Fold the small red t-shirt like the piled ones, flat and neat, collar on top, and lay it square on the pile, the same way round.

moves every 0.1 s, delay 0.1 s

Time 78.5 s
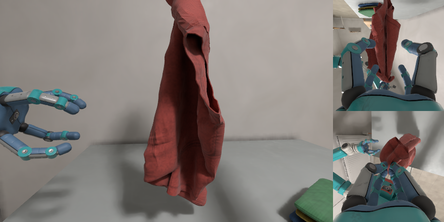C509 R509451324458591508572538442002t500491624i507500627m500507625r491500624e582444290 L460515314592523530462569562069t500541623i541500623m500459623r459500623e365465255 E497508

R500498498500513500500 L499501499501499499500e500502501
R500498498500514499500 L499502498501499499500
R500498498500515499500 L500502498
R500498498500515500500 L500502498500500499500
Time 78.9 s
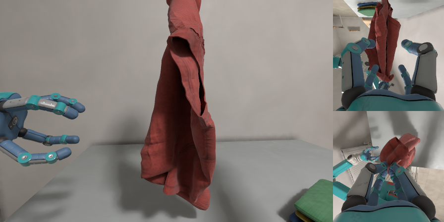C509 R509452324461591516559538428002t500491624i507500627m500507625r491500624e584442289 L459517313592521531463569562069t500541623i541500623m500459623r459500623e364466256 E497508

R500499499500515500500 L499502499500500498500
R500499499500515500500 L499502498
R500498498500515500500 L499502498501499499500
R500498498500516500500 L500502498501499499500
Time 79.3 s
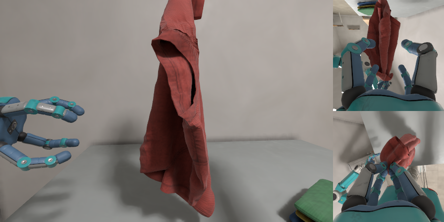C509 R509452324466591524541538417002t500491624i507500627m500507625r491500624e585440288 L459518313593519532464569562069t500541623i541500623m500459623r459500623e364468256 E497508

R500498498500516499500 L500502498501500498500
R500498499500516499500 L499502498
R499499499500516500500 L499503499500499499500
R499499498501516500500 L499502499501499499500
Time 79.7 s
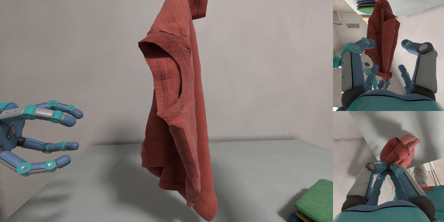C509 R510452324473591532520537409002t500491624i506500627m500507625r491500624e584437286 L459519313593517532465570563069t500541623i541500623m500459623r459500623e363470255 E497508

R500498498501516499500 L500502498501500499500
R500498498500516500500 L499502498501500498500
R500498499500516500500 L499502498
R500499499500516500500 L500502499500499499500
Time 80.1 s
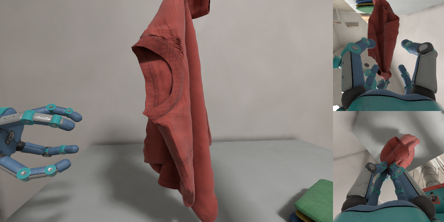C509 R509452324481591537498538407002t500491624i506500627m500507625r491500624e581434285 L458521312593515533467570563069t500541623i541500623m500459623r459500623e363473255 E497508

R500498499500515500500 L500502499500499499500
R500499499500515500500 L499502498
R499498499500514499500 L499502498501500499500
R499498498500514499500 L500502498501500499500
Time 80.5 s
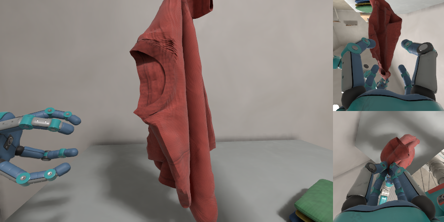C509 R510452324490591540477538410002t500491624i506500627m500507625r491500624e578432284 L458522312593514534467570563069t500541623i541500623m500459623r459500623e363474255 E497508

R500498498500514500500 L500502498
R500499499501513500500 L499501499500499499500
R500498499501513500500 L500501499501499498500
R500498499500512500500 L500501498
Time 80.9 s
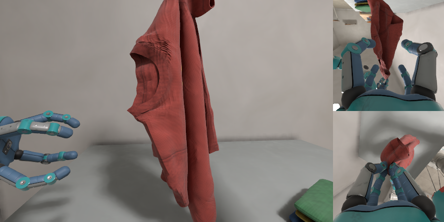C509 R509452324499591542460538417002t500491624i506500627m500507625r491500624e574429283 L458524312593512535467570563069t500541623i541500623m500459623r459500623e362476255 E497508

R500498499500511500500e492494494 L499501498500500499500
R500498499500511500500e492491491 L500501499500500499500
R500498499500510500500 L500501498
R499498499500509500500
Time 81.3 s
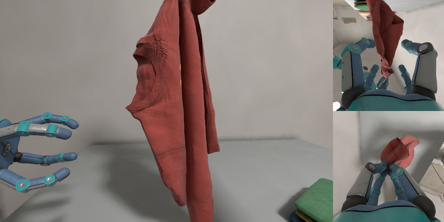C509 R510451324506591541446538424002t500491624i506500627m500507625r491500624e571426280 L458524312593510535469570564069t500541623i541500623m500459623r459500623e362477255 E497508

R500499499500509500500 L500501499500500499500
R500499499500508500500 L500501499
R500499499500506500500
R500498499501505500500e496495496 L500499499501500500500
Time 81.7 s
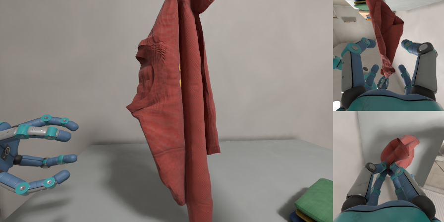C509 R509451324511591540438538431002t500491624i506500627m500506625r491500624e568425279 L458525311593509535469571564069t500541623i541500623m500459623r459500623e362478255 E497508

L500500499
R500498498500501500500
hold
hold
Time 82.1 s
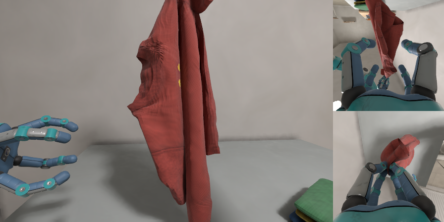C509 R510451324513591540435538434002t500491624i506500627m500506625r491500624e567424278 L458525311593509535469570564069t500541623i541500623m500459623r459500623e362479255 E497508

L500498499
hold
hold
hold
hold
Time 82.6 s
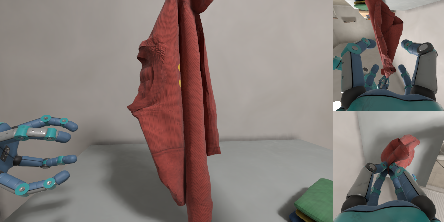C509 R510451324513591540435538434002t500491624i506500627m500506625r491500624e567424278 L458525311593509535469570564069t500541623i541500623m500459623r459500623e362479255 E497508

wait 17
L514503499501500497500t500497500i498500500m500502500r502500500
L527507500502501495500t500495500i495500500m500505500r505500500e511522518
L531509501502502494500t500495500
L530508501502502494500t500495500i495500500m500505500r505500500
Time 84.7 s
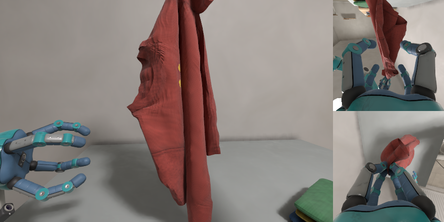C509 R510451324513591540435538434002t500491624i506500627m500506625r491500624e567424278 L465527312594504534473570566063t500538623i539500623m500461623r461500623e364484258 E497508

L529506500502502494500t500499500i499500500m500501500r501500500
L527505500502502495500t500492498i489500498m500511498r511500498
L526505500502502495500t500498500i497500500m500502500r503500500
L524504500502501494500t500494499i492500499m500508499r508500499
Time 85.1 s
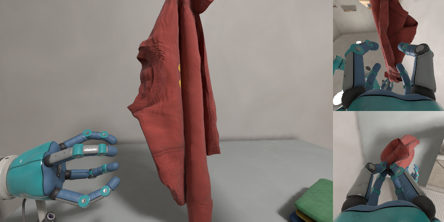C509 R510451324513591540435538434002t500491624i506500627m500506625r491500624e567424278 L476530312595496531481571568055t500534623i534500623m500466623r465500623e371495266 E497508

L522502500502501494500t500502501i503500501m500497501r498500501e516518511
L520500500502502495500i503500501
L519499501501501497500
L517499502
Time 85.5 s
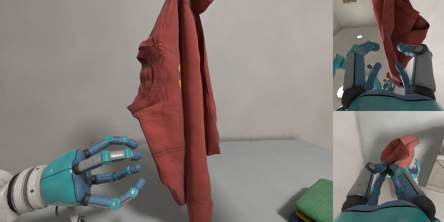C509 R510452324513591540435538434002t500491624i506500627m500506625r491500624e567424278 L487532312595486528489570571052t500533623i533500623m500467623r468500623e378503270 E497508

L516499502r499500500
L515498502
L514497503
L513496504
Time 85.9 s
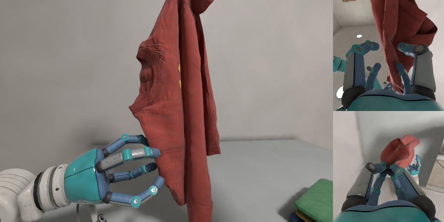C509 R510452324513591540435538434002t500491624i506500627m500506625r491500624e567424278 L494531314595486529489570570054t500533623i534500623m500466623r467500623e382507273 E497508

L511495505
L509495505
L506496502
hold
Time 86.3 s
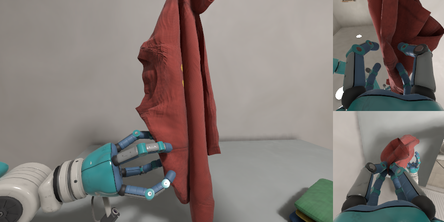C509 R510452324513591540435538434002t500491624i506500627m500506625r491500624e567424278 L498530316595486529489570570054t500533623i534500623m500466623r467500623e386508275 E497508

hold
hold
hold
hold
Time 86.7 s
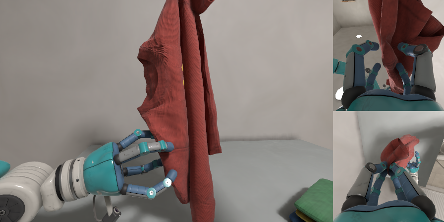C509 R510452324513591540435538434002t500491624i506500627m500506625r491500624e567424278 L498530316595486529489570570054t500533623i534500623m500466623r467500623e386508275 E497508

hold
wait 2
Lt500498500i498500500m500502500r502500500
Lt500495500i495500500m500505500r505500500
Lt500495500i495500500
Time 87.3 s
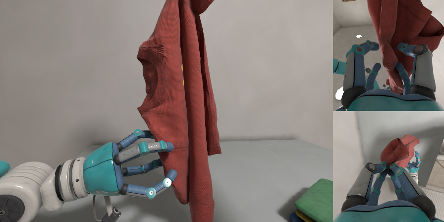C509 R510452324513591540435538434002t500491624i506500627m500506625r491500624e567424278 L498530316595486529489570570052t500532623i533500623m500467623r467500623e386508275 E497508

Lt500495500i495500500m500505500r505500500
Lt500495500i495500500m500505500r505500500
Lt500495500i495500500m500505500r505500500
Lt500495500i494500500m500505500r505500500
